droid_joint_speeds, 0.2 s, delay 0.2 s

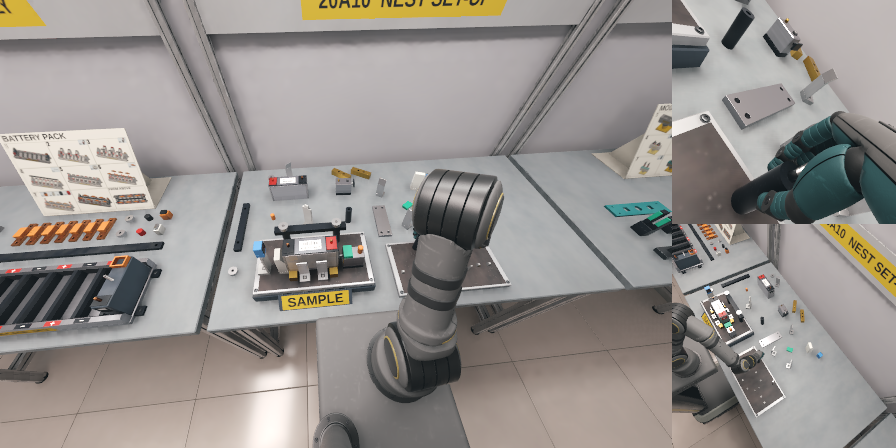R joints -4 23 -50 130 86 49 -123, 393 -164 71, 4 3 -100, 97 25 4, 17, tips 11 24 105, 18 53 106, 3 54 107. Torso joints 576. Base. Head -6 53. Camera 14 151 690, 60 -6 -80, -10 -100 0

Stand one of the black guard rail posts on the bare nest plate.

[0.00, 0.01, 0.01, 0.00, 0.01, 0.00, 0.00, 0.78, -0.003, -0.040, 0.008, 0.002, 0.021, 0.007, -0.003, 0.023, 0.012, -0.001, 0.000, 0.000, 0.00, 0.00, 0.00]
